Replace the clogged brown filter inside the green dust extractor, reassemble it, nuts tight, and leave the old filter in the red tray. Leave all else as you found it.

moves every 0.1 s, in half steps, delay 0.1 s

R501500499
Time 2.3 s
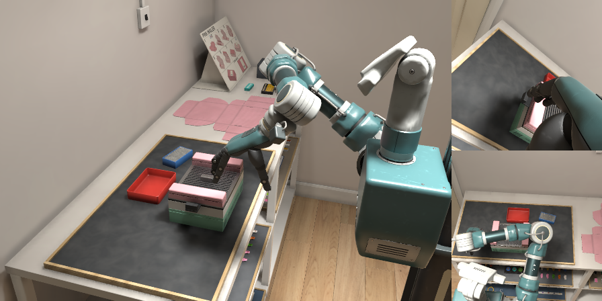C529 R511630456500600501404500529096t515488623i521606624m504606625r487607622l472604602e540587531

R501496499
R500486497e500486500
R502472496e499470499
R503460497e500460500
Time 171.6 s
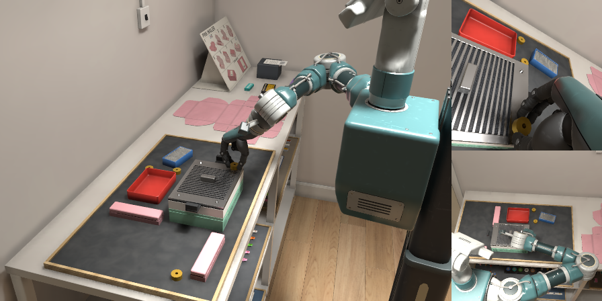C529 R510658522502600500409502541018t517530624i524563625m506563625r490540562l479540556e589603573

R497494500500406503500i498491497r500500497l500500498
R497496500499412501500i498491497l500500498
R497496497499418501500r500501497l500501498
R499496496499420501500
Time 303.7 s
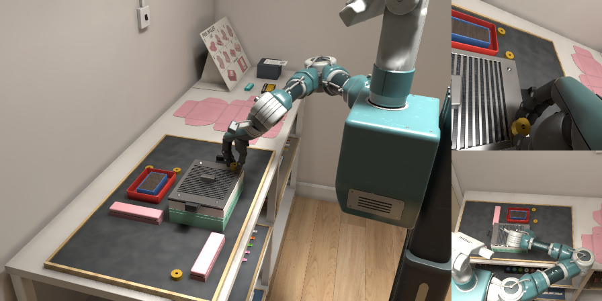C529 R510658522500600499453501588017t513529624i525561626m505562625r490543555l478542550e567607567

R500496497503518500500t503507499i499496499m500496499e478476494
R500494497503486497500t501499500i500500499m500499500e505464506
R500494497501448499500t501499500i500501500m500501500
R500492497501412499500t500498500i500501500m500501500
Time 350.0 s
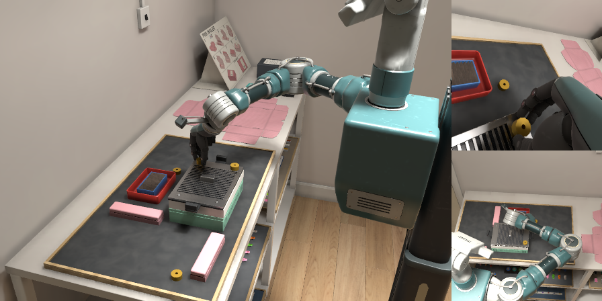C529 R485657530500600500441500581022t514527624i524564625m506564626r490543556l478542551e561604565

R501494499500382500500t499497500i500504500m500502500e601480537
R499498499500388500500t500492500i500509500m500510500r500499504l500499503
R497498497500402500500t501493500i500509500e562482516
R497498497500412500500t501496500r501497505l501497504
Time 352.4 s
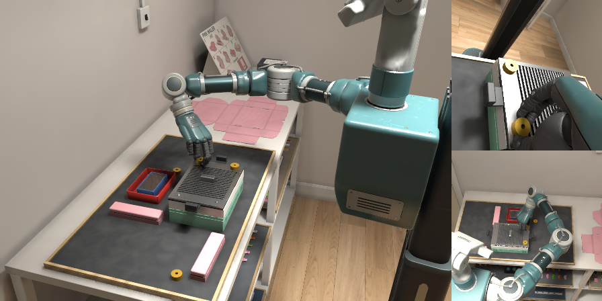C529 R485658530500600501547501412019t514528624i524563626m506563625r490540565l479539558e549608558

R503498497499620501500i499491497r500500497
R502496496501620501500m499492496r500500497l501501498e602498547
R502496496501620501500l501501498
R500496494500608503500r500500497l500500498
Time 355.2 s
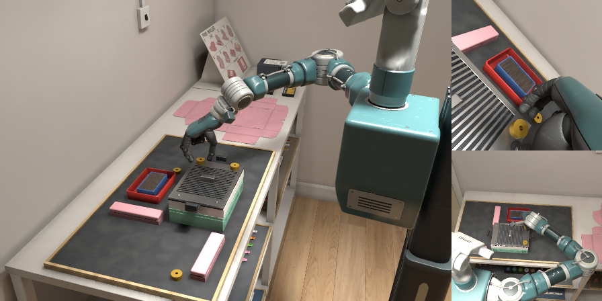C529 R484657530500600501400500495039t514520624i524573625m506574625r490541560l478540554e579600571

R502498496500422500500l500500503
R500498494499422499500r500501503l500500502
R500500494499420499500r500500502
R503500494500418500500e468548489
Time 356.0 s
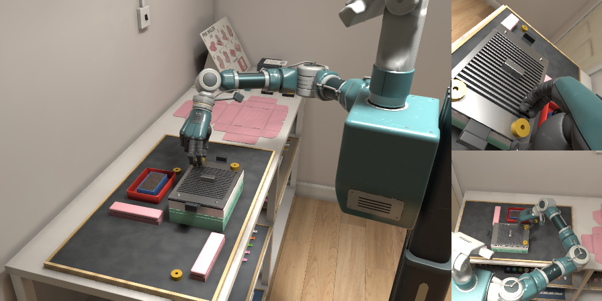C529 R485657530500600500490500400038t515520625i524573625m506573625r490540565l479539559e563611565

R500502497501380499500m500495500r500500501e397496446
R501502499501380499500t500505500i500496500m501495500e403482443
R503502500501402499500t500504500i500496500m501495500e428468455
R503500500504450499500t500504500i500496500m500495500
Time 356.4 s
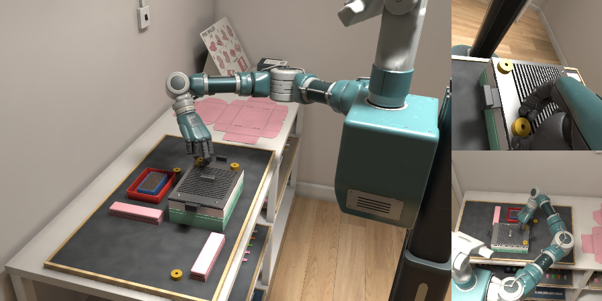C529 R485658529500600499567499426025t516526625i523567625m507566625r490540566l479539559e544608555

R503498500504486499500t499499500i500496500m500495500
Ri500496500m500495500
Ri500496500m500499499
R499500499501522501500i500496500m500500499
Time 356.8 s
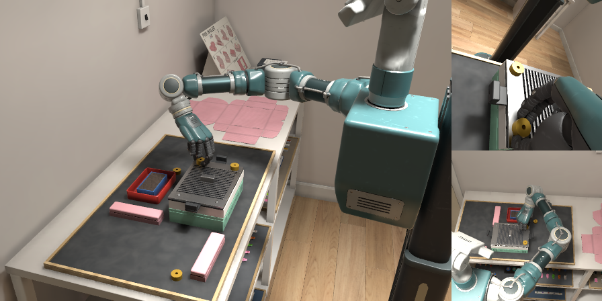C529 R485658530500600500572500431022t515526625i524563625m507563626r490540566l479539559e543606554

R499500499501568501500t500505499i500499500m500497499e546504531
R501498499501606501500t501511497i499496498m500494498r500500498l500500499
R501498499501618501500t501517495i499493497m499491497r500500497l500500497
R502496496500620503500t502517495i499492497m499490496l501500497e599500550
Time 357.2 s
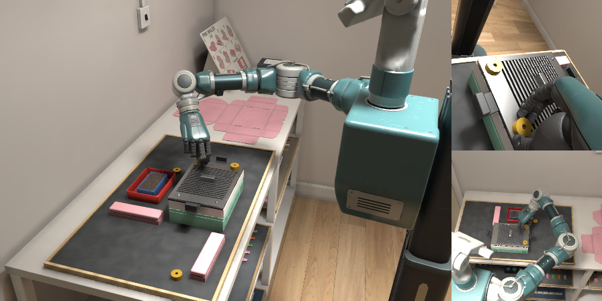C529 R485658530500600501514501401018t515529624i524562625m507563625r490540565l479539558e557608563

R500496494500622503500r500500497
R499496496500614503500r500500497l501501498
R499494496500600503500l500500498e570482522
R499494496500590503500r500500497l500500498
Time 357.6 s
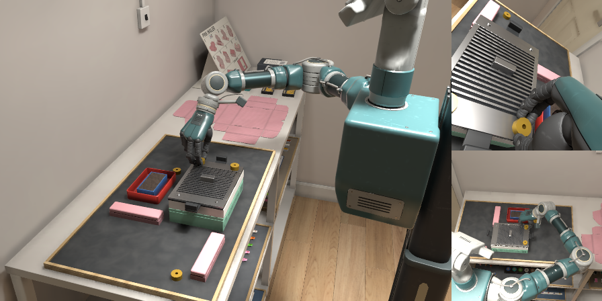C529 R485658530501600501442501418018t515529624i524561625m506562625r490540562l479540555e572607569

R497494497500586503500l500500498
R499494499500582503500r500500497l500501498
R497494500500580503500
R497496500499582501500
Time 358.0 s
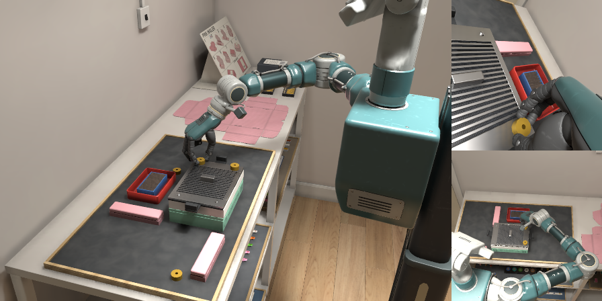C529 R485658530500600501403501475018t515528624i524561625m506561625r491540558l479540553e581603572

R499496499499584501500r499501498l500501499
R500496500501586501500
R501496499501598501500
R501496499501612501500i498494498r500502499l500501499
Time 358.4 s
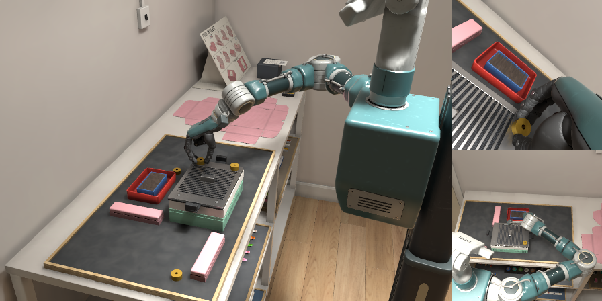C529 R485658530500600500408500540018t515528624i524561625m506561625r490541557l478541552e574605570

R501498499500620500500e399514463
R500498497501618499500
R502498496501590499500e423508462
R502498496501554499500t502514496i499495498m500493497e451488475
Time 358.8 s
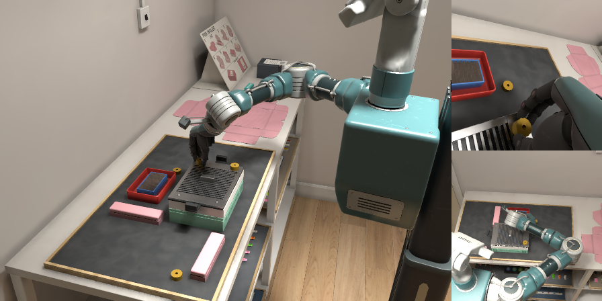C529 R485658530499600500459500591018t514529624i523561625m506562625r490543556l478542551e558608564

R503496497501516499500t501506499i500498500m500496499
R503494497501484499500t501499500i500501500m500499500
R501494499500444497500t501498500m500500499
R500494497500406497500t500498500i500501500m500501500e579478540
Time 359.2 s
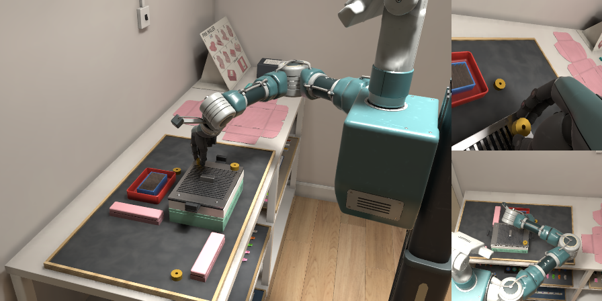C529 R484658530500600500455500589021t515527624i523563625m506563626r490543556l478542551e557606563

R501494499501386499500t500498500i500502500m500502500
R501496499501382499500t500496500i500505500m500505500
R500500497500392500500t500492500i500510500m500511500r500497503l500499501e580480524
R499500499499404499500t500494500r500498506l501498505
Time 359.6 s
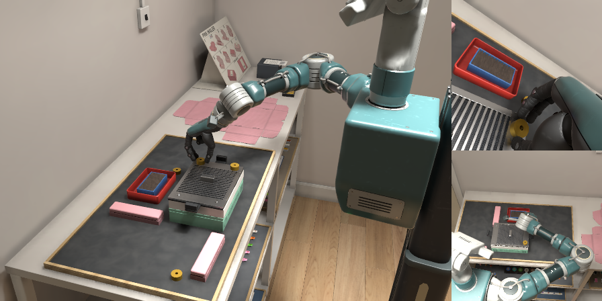C529 R485657530500600501406500534028t515524624i523566625m506567626r490543556l478542551e572603569

R499498499499412499500t500497500i500506500r500499505l500498504
R500500497497418500500r500500503l501499506
R502500496497422500500r500500502
R503500494500424500500r500500502l501499504
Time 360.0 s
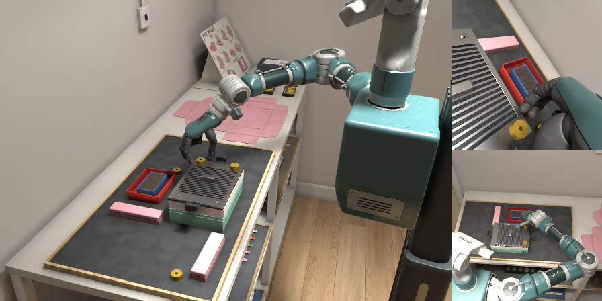C529 R484657530500600501407500464040t515519624i524574625m506575626r490540562l479540558e581600572

R503500494500422500500r500500502l500500502
R502500496500418500500r500500502l500500501e466536491
R503500497500414500500r500500502e455554485
R504502499499402499500r500500502
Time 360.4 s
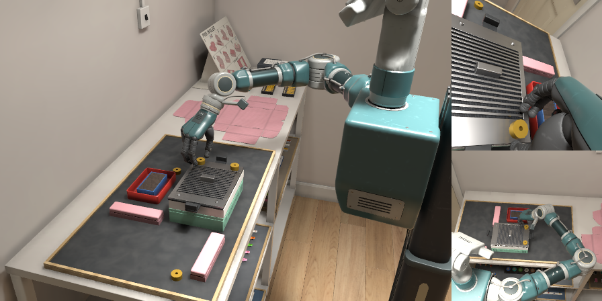C529 R484657530500600501444501417040t515519624i524574625m506575626r490540565l479539559e574607570

R504502499500388497500t500503500i500498500m500496499
R503502497501380499500t500505500i500496500m500494499
R500502497500380500500m500495500
R501504499501380499500t500504500i500496500m500496500e401488445
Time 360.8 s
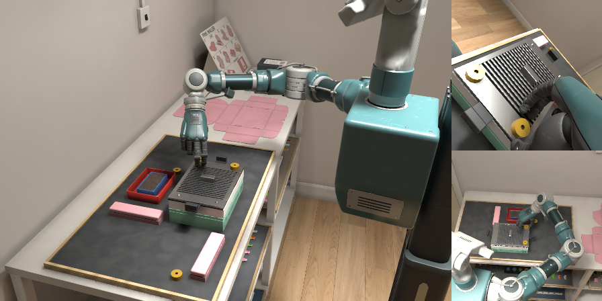C529 R485658530499600500526500404032t515523624i523570625m506570625r490540566l479539559e554611561

R503504500501388499500t500504500i500496500m500496500e412468448
R500498500503430500500i500496500m500495500
Rt500503500i500496500m500496500
R504500502504496499500t500504500i500496500m500496500
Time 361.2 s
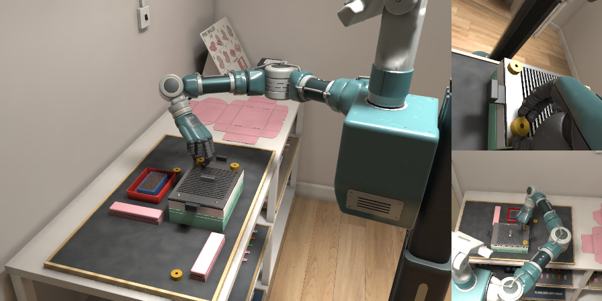C529 R484658529499600499572500430024t515526624i523566625m506565625r490540566l479539559e543606554

Rt500504500i500496500m500495500
Rt500499500i500496500m501500500
R500500497500508500500i500498500
R500500497501546501500t501508498m500497498r500500499e524502519
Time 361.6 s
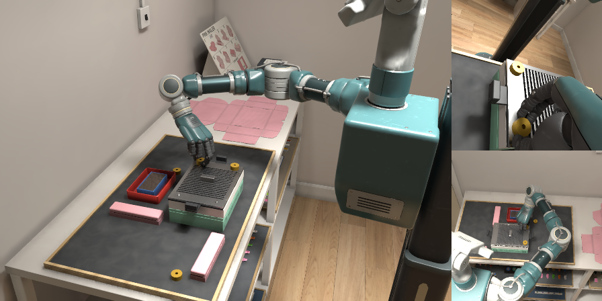C529 R485658530500600500571500429022t515526625i524563626m507564625r490540566l479539559e543606554

R500500497501586501500t501514497i499495499m499493498r500500497l500500497
R501498499500606503500t501515497i499494498m499493498l501500497e581506550
R502498496499610501500t502515496i499493497m500493497r500500497
R502498496499610501500t503516495i498492497m500492496r500500497l501501498
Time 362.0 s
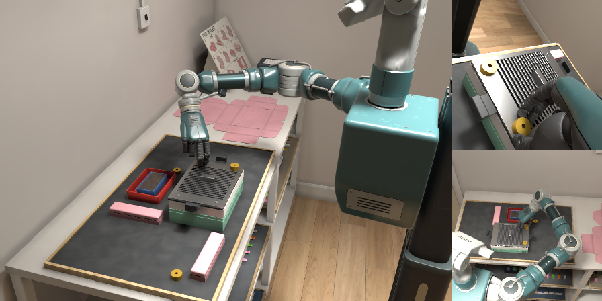C529 R485658530500600501506501400019t514529624i524563625m506563625r490540563l479539557e559607564

R500498494501608501500t503517495l500500498e592494537
R500496494501604501500m500492497r500500497l500500498
R500496494500598503500r500500497l500500498
R499496496500592503500e552478514
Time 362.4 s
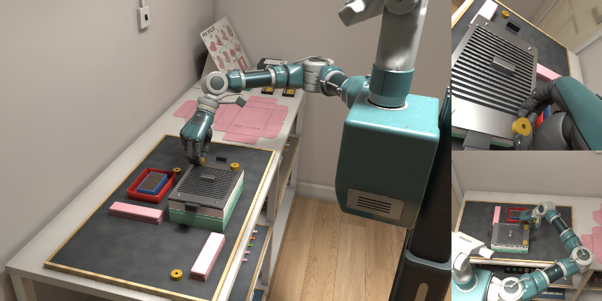C529 R485658530501600501434501425018t514529624i523563625m506562625r490540560l479540554e576605570

R497496497500584503500r500501497l500501498
R497496497500580503500
R499498496501578501500e510508502
R500498497501580501500r499501499l500501499e499540496
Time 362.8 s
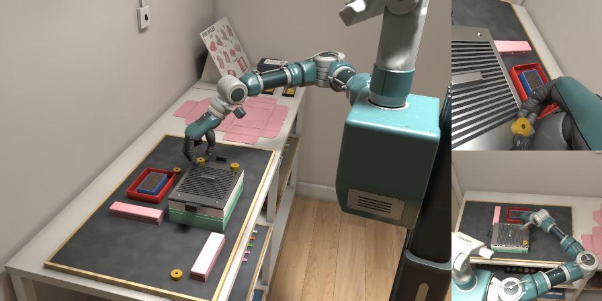C529 R485658530501600500405501469018t514529624i523563625m507562625r490541557l478541552e581602572

R500498497501576501500e492550494
R500498497503558503500
R500500497503536503500t506517495i499493498r500502499
R500500497501516501500
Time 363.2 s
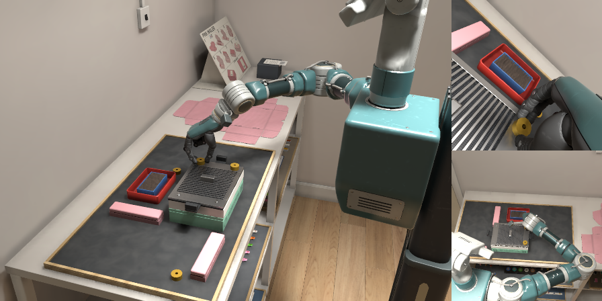C529 R485658530500600500401500517018t511529624i523562625m507563625r490542556l478542552e579610570

hold
Rt509517495m499491496
hold
R500500500500514500500
R500500500500556500500
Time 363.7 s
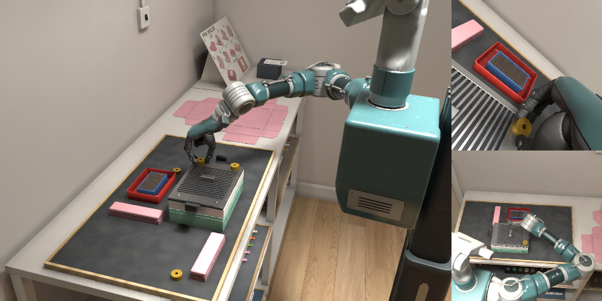C529 R485658530500600500402500522018t511529624i524562625m506562625r490543556l478542551e578610570

R500498500500588500500
R499498499501574501500t509517495
R500498497503544500500
R501498499503520500500
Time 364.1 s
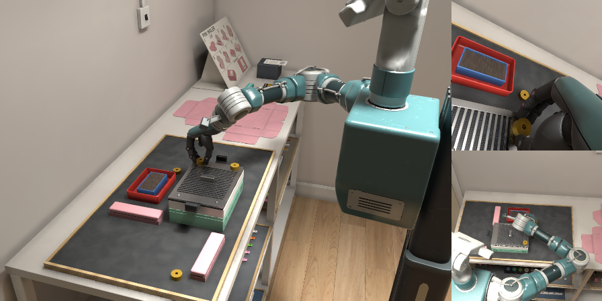C529 R485658530500600500422500562018t511529624i524561625m506562625r490543556l478542551e569613567

Rt511518495
R501500499500502500500
R501500499500502500500
hold
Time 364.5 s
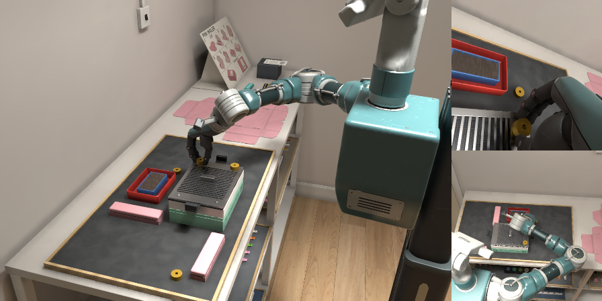C529 R485658530500600500427500569018t511529624i524561625m506563625r490543556l478542551e566614566

R501498499t512518495
R501494499
R501492499
hold
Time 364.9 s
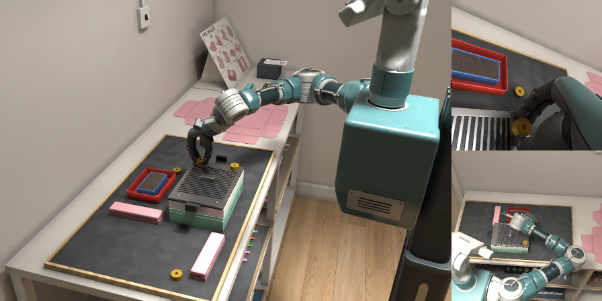C529 R485658530500600500428500569018t517529624i524562625m506562625r490543556l478542551e567614566

Rt504517494i498492497
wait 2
Rt502512497i499494498m500495498
Rt501504500i500498500m500499500
Rt500499500i500501500m500501500
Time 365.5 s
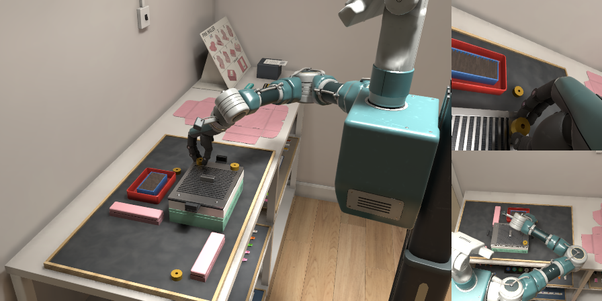C529 R485658530500600501428500569019t517528625i523563625m506562625r490543556l478542551e566614566

Rt501499500i500502500m500501500
R500496497t501499500i500502500m500502500
Rt501498500i500503500m500502500
Rt500494499i500506500m500507499r500499502l500499501
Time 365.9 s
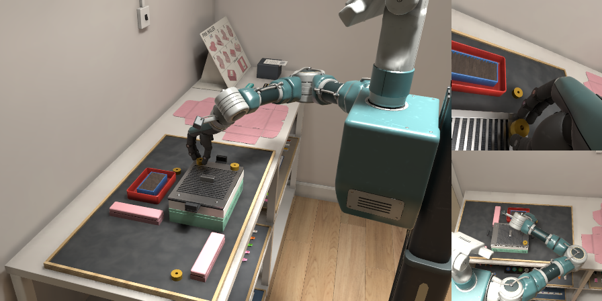C529 R485657530500600501428499569023t518526625i523565625m506564625r490543556l478542551e566614566

Rt498494499i500507500m500509500r500498504
Rt498496500r500497505l501498505
Rt498498500i500503500r500499506l500500504
R501498499l500499503
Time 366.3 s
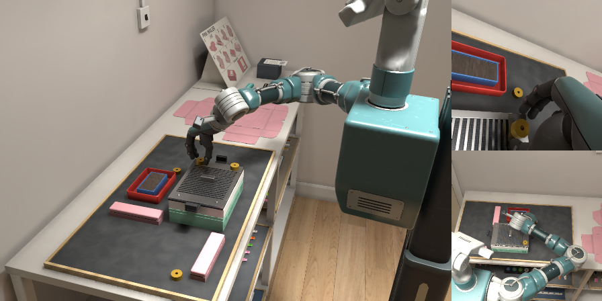C529 R485657530500600501428499569036t516521624i523572625m506572625r490541560l478540554e566614566

R501488499t499500500r500501503l500500502
R502476496t499499500i500502500m500502500r500500502
R500468489500496500500r500500502l501500502
R499468476500490500500m500501500
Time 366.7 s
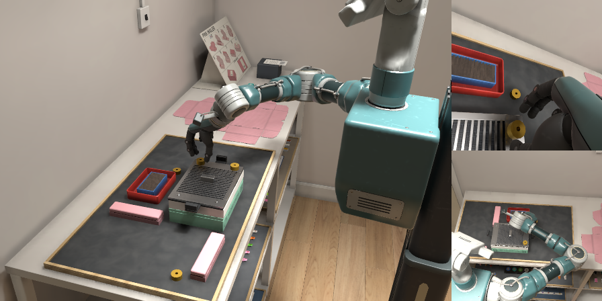C529 R485653529500600500427499568039t515520624i523574625m506574625r490541565l478540557e566612566

R497472456500478500500r500499501e486482497
R495480433500466500500r500499501l500500501
R493486413500454500500
R492492401501446499500
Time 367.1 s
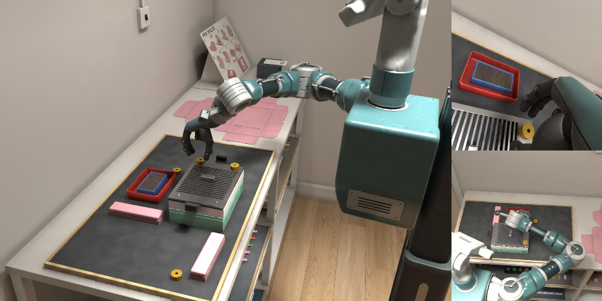C529 R484649519500600501416499553040t515520624i523574625m506574625r490540566l479540559e563610565

R490496394500444500500
R490502391500444500500e460504478
R492504392500442500500e461498479
R492502395500442500500e458504473
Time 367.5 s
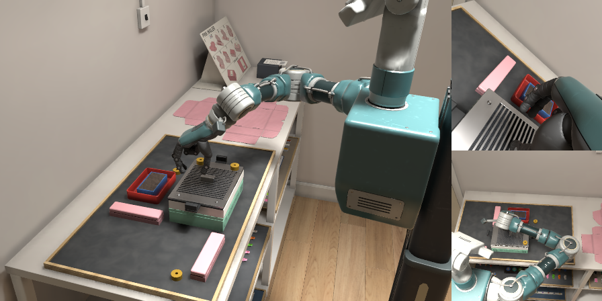C529 R481649493500600501400500508040t515520624i523574625m506574625r490540566l478540559e552610560

R492502395499444499500e456506470
R490506394499444499500
R489512395500444500500
R490522399499446501500
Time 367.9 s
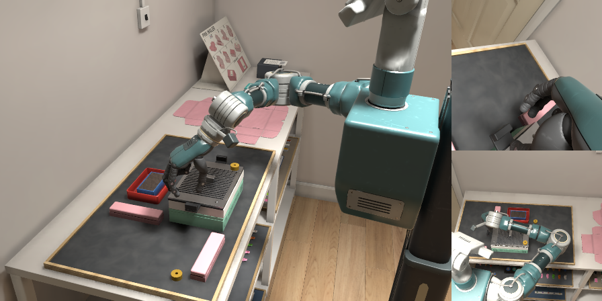C529 R479650471500600501406501465040t515520624i523574625m506574625r490540566l478540559e541612551

R491540404499448501500
R493556405500450500500
R493562408499450499500
R493560411499452499500e463526444
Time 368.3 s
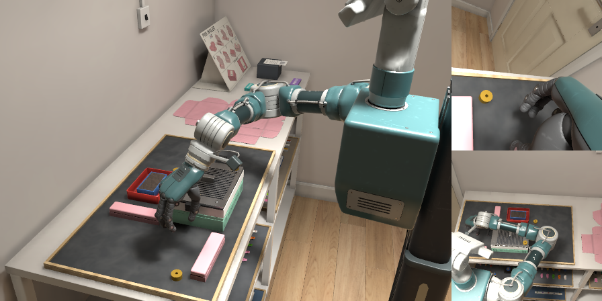C529 R477661450500600501427501432040t515520624i523574625m506574625r490540566l478540559e531618540

R494554423499458501500e468522445
R496546438499468501500e477520455
R497540459500478500500
R499530476500486500500
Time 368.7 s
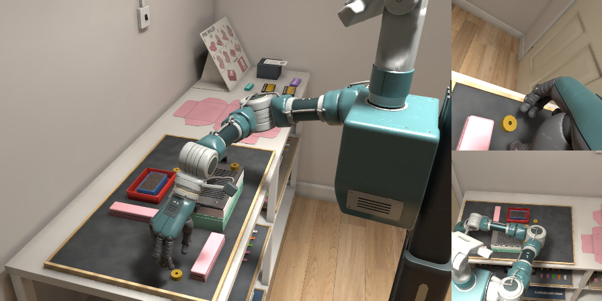C529 R475672437500600501446501416040t515520624i523574625m506574625r490540566l478540559e526622529

R500516489
R502504496
hold
hold
hold
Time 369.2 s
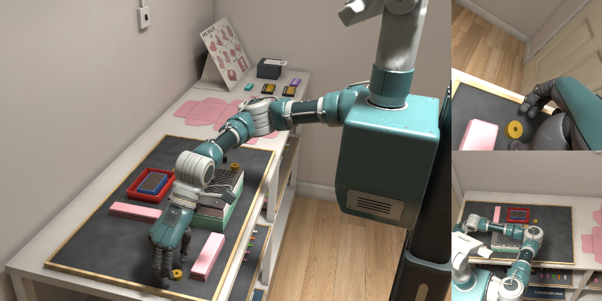C529 R475674435500600501448501414040t515520624i523574625m506574625r490540566l478540559e525623528

R501500499
R503506497
R504512499
R503518497
R501518499t500502500i500498500m500498500
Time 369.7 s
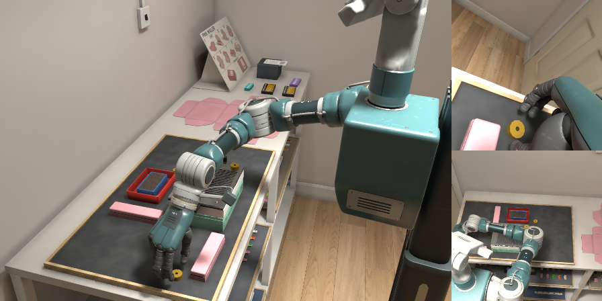C529 R476675435500600501448501414040t515520624i523574625m506574625r490540566l478540559e526624528

R501516499t500503500i500499500m500499500
R501512499t500509499i500496500m500496499r500500498l501500499
R501508499t500501500i501500500m500499500r500501500l501499501
Rt500506499i500496499m500496499r500500499l500500499
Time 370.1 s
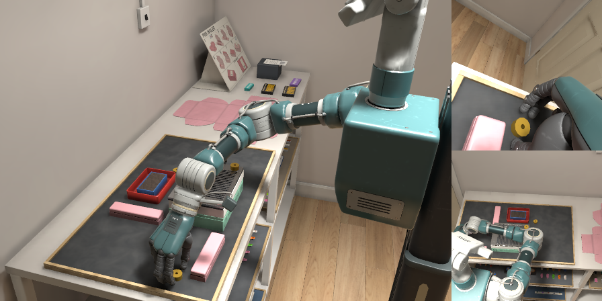C529 R476679435500600501448501415032t515525624i523572625m506572625r490540565l479540559e526626528

Rt500497501i501500500m500500501r500500501l500500501
Rt500500501i500498501m500499501
Rt500502501i500497501m500496501
Rt500505500i500495500m500495500
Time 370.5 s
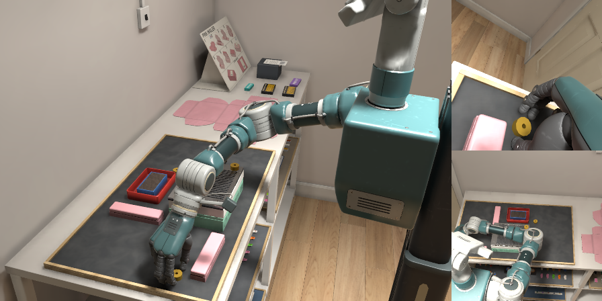C529 R476679435500600501448501414030t515525625i524570626m506570626r490540566l479539560e526626528

Rt500506500i500493500m500494500
Rt500505500i500494500m500494500
Rt500505500i500494500m500495500
Rt500502499i500498499m500499499
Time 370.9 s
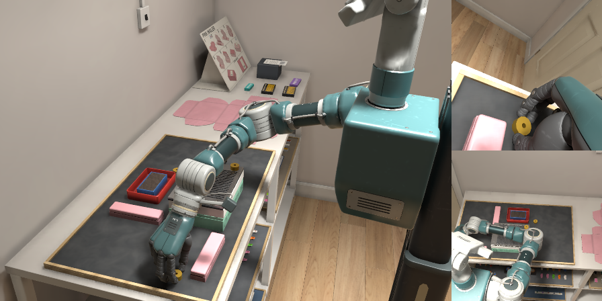C529 R476679435500600501448501414020t515529625i524564626m506564626r490540566l479539560e526626528

Rt500509497i499496498m500497498r500500499l500500499
Rt501516495i499494498m500494497r500500497l500500497
Rt502519494i498491498m500492497l501500497
R500498497m500491497r500500497
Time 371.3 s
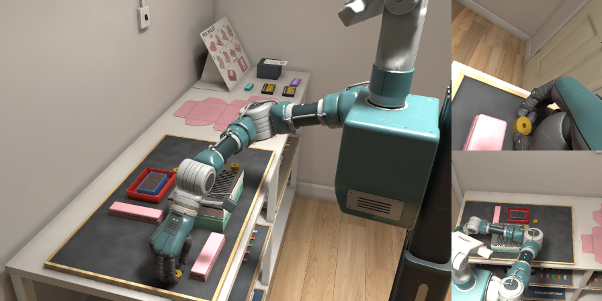C529 R476679436500600501448501414018t515531624i524563625m506564625r490540564l479539558e526626528

R500492497t502517495i498491497r500500497l501501498
R500484497l500500498
R501476499r500500497l500500498
R501472499r500500497l500500498
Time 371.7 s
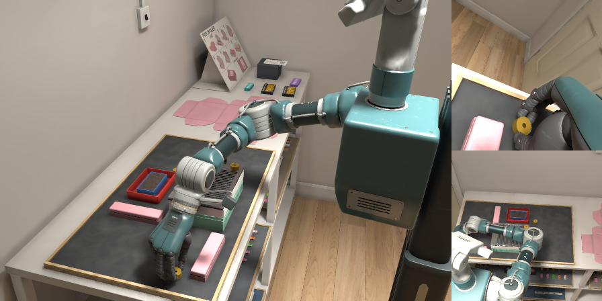C529 R475676435500600501448501414018t515531624i524563625m506564625r490540561l479540555e526625528

R501478499
Rr500501497l500501498
hold
hold
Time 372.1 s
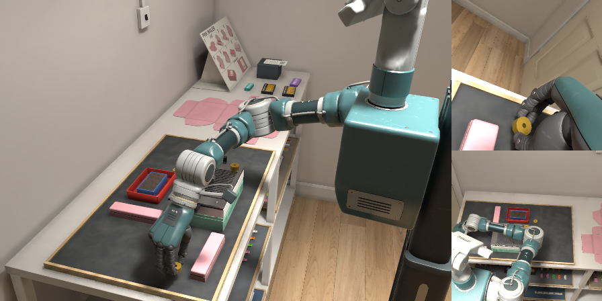C529 R475673435500600501448501414018t515531624i524563625m506564625r490541557l478541552e526623528

Rr499501499l500501499
hold
R501502499
Rr500502499
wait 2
R501490507499490501500
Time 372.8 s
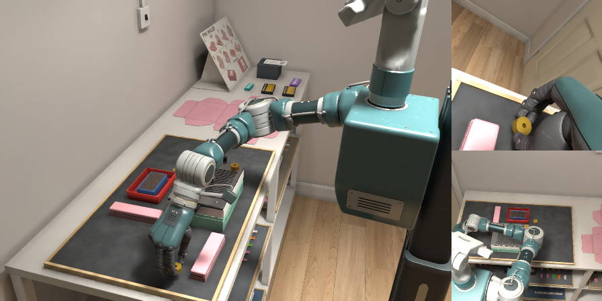C529 R475674436500600501448501414018t515531624i524563625m506564625r490543556l478542551e526624528

R501480521500480500500
R499472537500468500500
R499468548500456500500
R497460561501442499500
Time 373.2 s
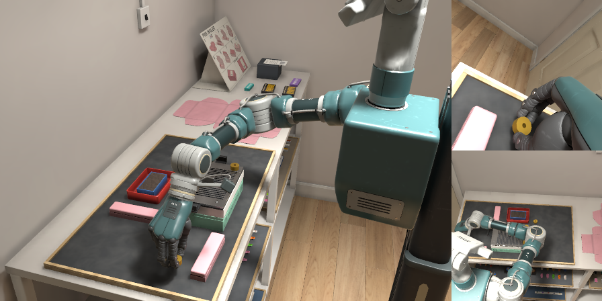C529 R475669441500600500465500406018t515531624i524563625m506564625r490543556l478542551e527620533

R497454569501432499500
R498452574500426500500
R498452576500426500500
R496450575500426500500
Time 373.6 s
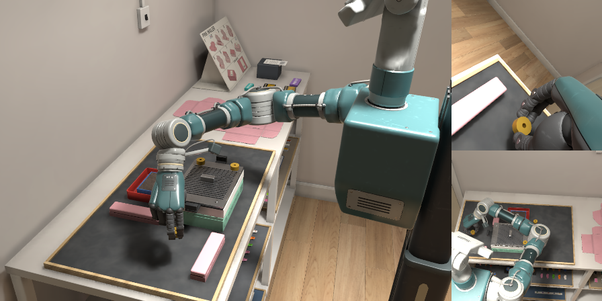C529 R474659457499600500515500401018t515531624i524563625m506564625r490543556l478542551e527616534

R498452574501428499500e481464482
R497464569501432499500e477460478
R498476565501436499500e477468475
R500490558504442499500e484468480
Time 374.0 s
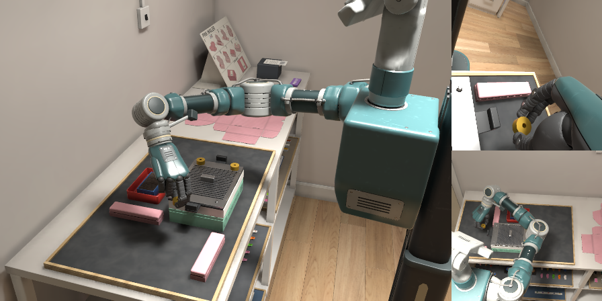C529 R473651473499600499562500421018t515531624i524563625m506564625r490543556l478542551e523609531

R499502551504450499500e482456481
R497508544503458500500e485462484
R498510535501464499500e491472484
R499514525501472499500e492484486
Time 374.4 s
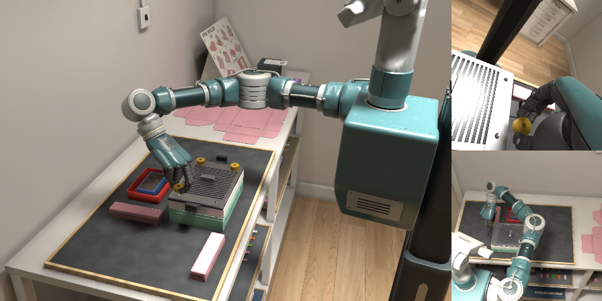C529 R473651484500600499586500448018t515531624i524563625m506564625r490543556l478542551e521601528

R501516518503482500500e493494490
R503514509501490501500e495500494
R501510501
hold
